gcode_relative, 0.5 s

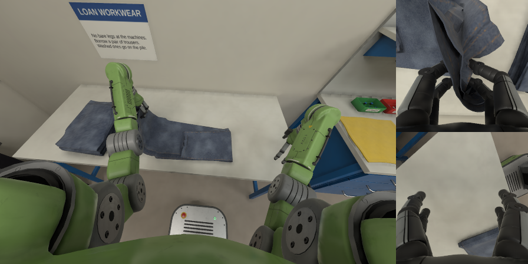R 457 -410 119, 0 0 -100, -86 51 0, 126, tips 19 -74 146, 18 74 146, -18 75 146, -18 -74 146. L 584 374 165, -1 -1 -100, 0 100 -1, 6, tips 19 14 145, 18 -8 143, -18 -10 144, -18 11 144. Base. Camera 106 6 730, 56 5 -82, 9 -100 0

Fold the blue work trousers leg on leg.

T2 G91 G1 X-0.2 Y-24.4 Z15.2 A1.0 B0.1 C0.1 S0.0
